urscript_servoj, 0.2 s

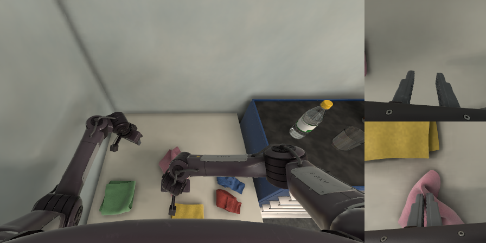R joints 46 10 -101 80 -55 -49 150, 329 26 850, 18 -1 -98, 1 100 -1, 4. L joints 18 16 -8 68 -55 -65 32, 537 234 900, 15 -6 -99, 43 90 1, 34. Torso joints 942. Base. Head 0 54. Camera 129 2 1643, 58 0 -82, 0 -100 0
servoj([0.7978, 0.1751, -1.7574, 1.3983, -0.9666, -0.8483, 2.6219]) # right
rq_move(246) # right
servoj([0.3143, 0.2741, -0.1313, 1.1905, -0.9583, -1.1360, 0.5630]) # left
rq_move(177) # left
set_torso([0.942])
set_base([0.000, 0.000, 0.0000])
set_head([-0.0003, 0.9495])

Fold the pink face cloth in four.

servoj([0.7978, 0.1745, -1.7557, 1.3985, -0.9710, -0.8487, 2.6241]) # right
rq_move(218) # right
servoj([0.3137, 0.2740, -0.1308, 1.1917, -0.9591, -1.1364, 0.5636]) # left
